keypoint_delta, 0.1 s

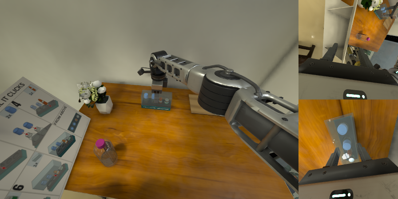R 40 434 461, 0 100 0, 12 0 99, 54. L -460 205 132, 49 85 20, 87 -50 3, 64. Base. Camera 506, 0 70 71, 100 0 0

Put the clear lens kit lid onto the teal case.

R500504501501500509499500489 L500500502500500501500500500
